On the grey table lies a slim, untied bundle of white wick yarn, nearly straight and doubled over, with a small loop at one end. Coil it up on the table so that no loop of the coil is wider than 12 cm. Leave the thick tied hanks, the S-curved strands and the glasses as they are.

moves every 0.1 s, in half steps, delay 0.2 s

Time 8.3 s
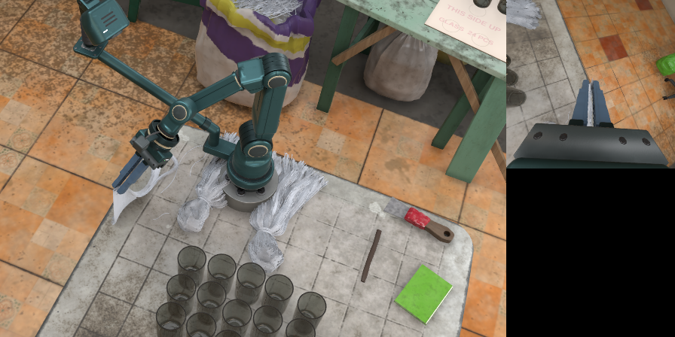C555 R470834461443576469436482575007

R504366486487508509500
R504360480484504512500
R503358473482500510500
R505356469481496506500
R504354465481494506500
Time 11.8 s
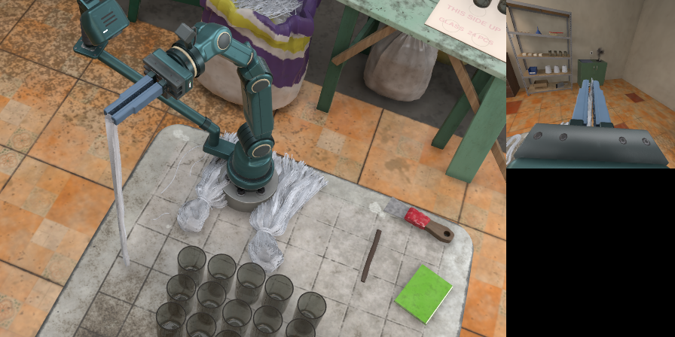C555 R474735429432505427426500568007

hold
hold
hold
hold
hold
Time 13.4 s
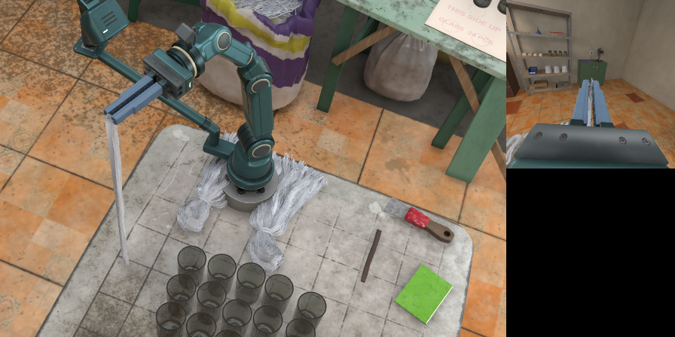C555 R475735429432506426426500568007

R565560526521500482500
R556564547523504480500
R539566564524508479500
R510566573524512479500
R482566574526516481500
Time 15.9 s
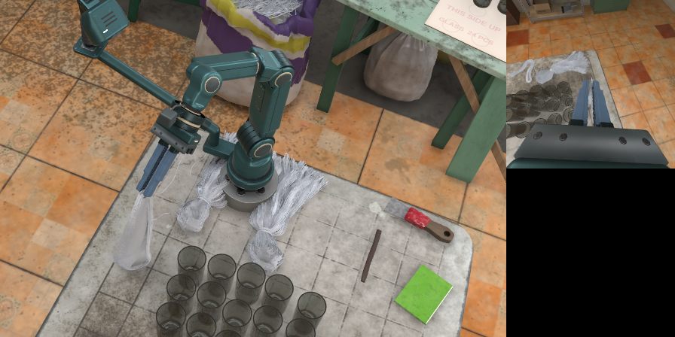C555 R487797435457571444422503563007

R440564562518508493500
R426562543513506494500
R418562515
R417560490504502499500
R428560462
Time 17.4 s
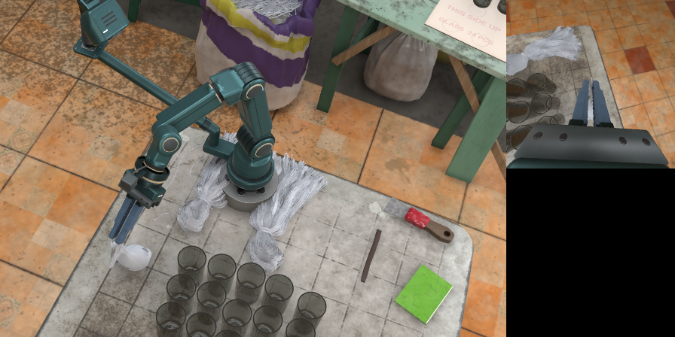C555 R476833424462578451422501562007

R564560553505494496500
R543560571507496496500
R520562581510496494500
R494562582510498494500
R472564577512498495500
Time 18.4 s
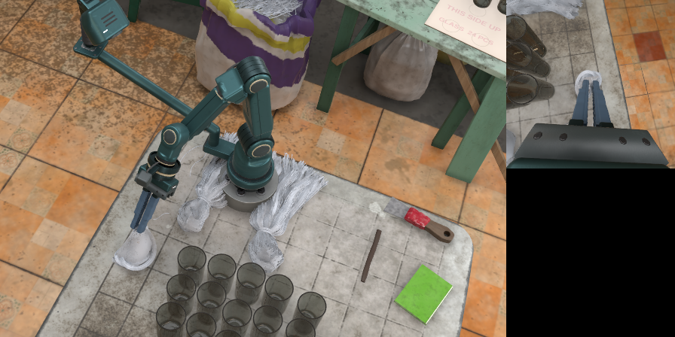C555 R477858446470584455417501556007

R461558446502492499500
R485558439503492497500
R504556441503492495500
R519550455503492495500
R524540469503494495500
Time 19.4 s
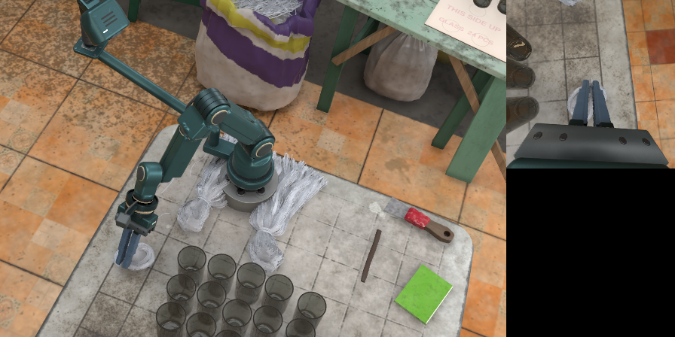C555 R474874433478587456414503550007

hold
hold
R500500500500500500515
hold
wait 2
R500494500498500501508
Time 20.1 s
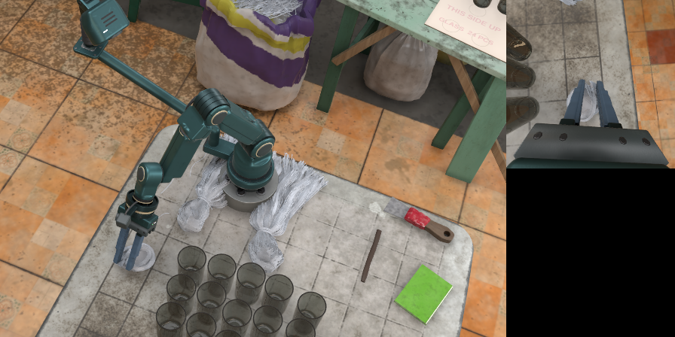C555 R474874433478587456414503550022

R501480502
R501458504494500502510
R502434506493500504500
R504412507488500505540
R505394512488500508500
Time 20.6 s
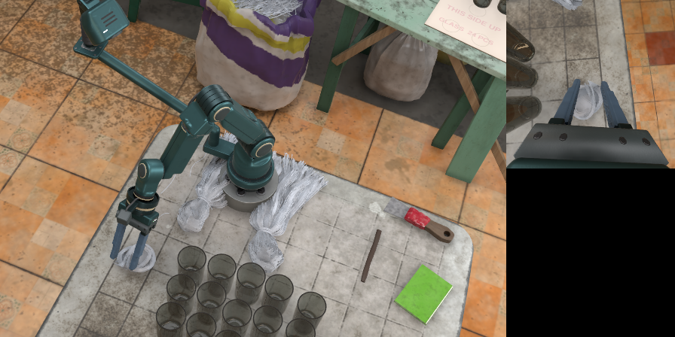C555 R474867433476585453414503550054

R507388515488500508500
R507394515490500506500
R506412513493500504500
R505436509
R504460507
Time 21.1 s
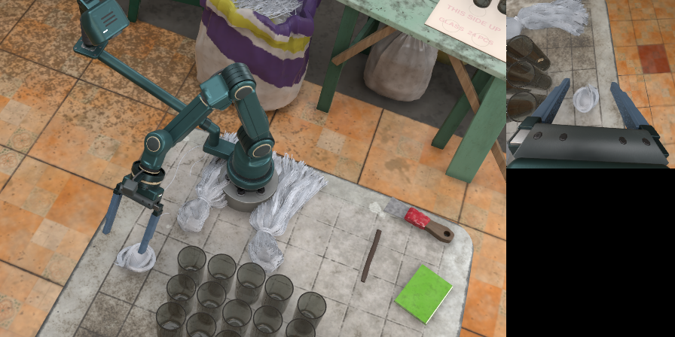C555 R475848436472580447414503550080

R503478503498500501500
hold
hold
R500500500
hold
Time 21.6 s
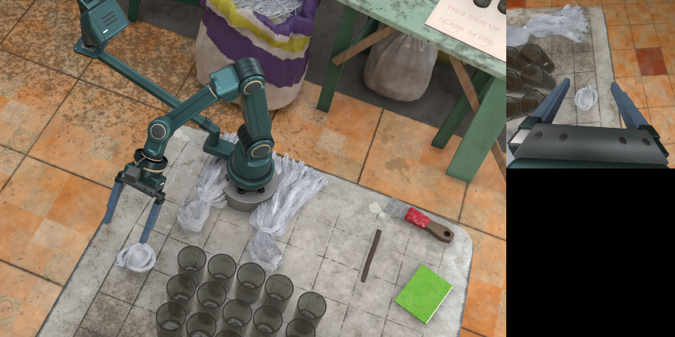C555 R476843436472579446414503550080

hold
hold
hold
hold
hold
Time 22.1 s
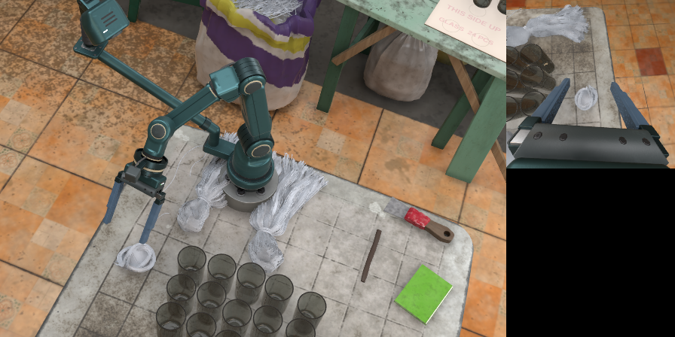C555 R476843436472579446414503550080

hold
hold
hold
hold
hold
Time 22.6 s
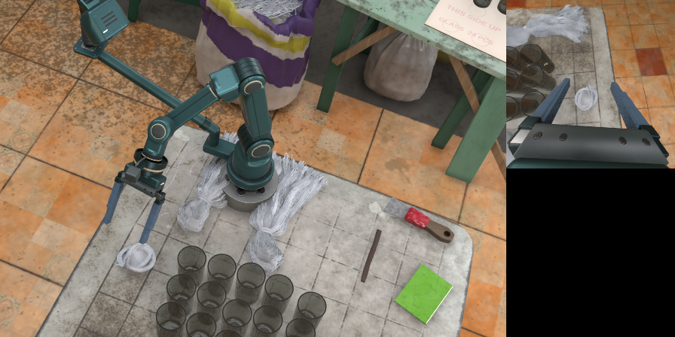C555 R476843436472579446414503550080

done
